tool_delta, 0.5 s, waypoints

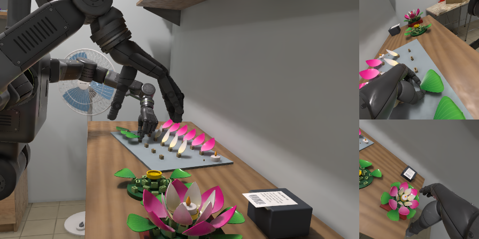R -59 123 612, 0 100 0, 97 0 25, 96, tips 15 -12 123, 21 106 124, 4 106 125, -13 107 122, -28 104 102. L -151 390 1432, -23 97 -12, -46 0 89, 2, tips 15 -34 124, 16 -58 125, 6 -44 66, -10 -41 59, -21 -41 53. Base. Camera 425, 1 21 98, 100 -6 0

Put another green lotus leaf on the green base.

R500500500 L500500497500500500498t500497499i501504499m500500500r499499499l500500500 B500500500
